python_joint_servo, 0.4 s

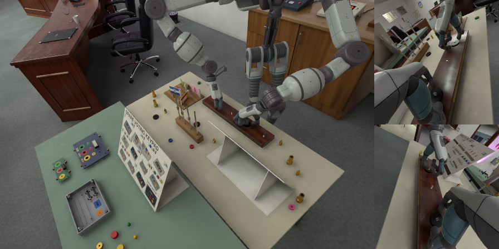R joints 81 93 -142 130 -18 -39 102, 238 -419 33, -7 1 -100, 100 0 -7, 31, tips 24 22 136, 24 92 136, 9 55 91. L joints 61 6 -91 83 73 -51 -34, 453 -290 32, 1 4 -100, 26 96 4, 32, tips 24 -23 135, 24 -95 136, 9 -55 90. Torso joints 566. Base. Camera 1288 -596 1017, -68 -3 -73, 11 98 -14
right.servo_j([1.416, 1.622, -2.484, 2.277, -0.318, -0.685, 1.788])
right.gripper.move(0.031)
right.move_thumb(0.024, 0.022, 0.136)
right.move_index(0.024, 0.092, 0.136)
right.move_middle(0.009, 0.055, 0.091)
left.servo_j([1.068, 0.108, -1.580, 1.442, 1.278, -0.896, -0.589])
left.gripper.move(0.032)
left.move_thumb(0.024, -0.023, 0.135)
left.move_index(0.024, -0.095, 0.136)
left.move_middle(0.009, -0.055, 0.090)
torso.move(0.566)
base.move(0.000, 0.000, 0.000)

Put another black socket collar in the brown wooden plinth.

right.servo_j([1.380, 1.695, -2.402, 2.313, -0.258, -0.654, 1.693])
right.move_thumb(0.024, 0.022, 0.135)
right.move_index(0.023, 0.094, 0.137)
right.move_middle(0.009, 0.054, 0.092)
left.servo_j([1.088, 0.122, -1.566, 1.488, 1.277, -0.916, -0.559])
left.move_thumb(0.024, -0.022, 0.135)
left.move_index(0.023, -0.096, 0.138)
left.move_middle(0.009, -0.054, 0.093)
